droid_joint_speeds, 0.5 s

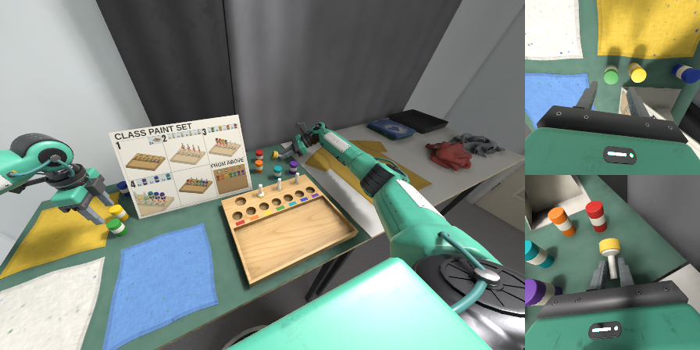R joints 62 44 -52 46 -63 76 -83, 767 -412 18, 28 75 -59, 94 -34 1, 22. L joints 95 50 -93 100 -87 90 130, 604 274 111, 1 -1 -100, 99 -17 1, 56. Torso joints 573. Base. Camera 133 -34 532, 69 -29 -66, -39 -92 0

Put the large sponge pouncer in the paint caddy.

[0.00, 0.00, 0.00, 0.00, 0.01, 0.00, -0.01, 0.91, 0.00, 0.00, 0.00, 0.00, 0.00, 0.00, 0.00, 0.49, 0.000, 0.000, 0.000, 0.000]
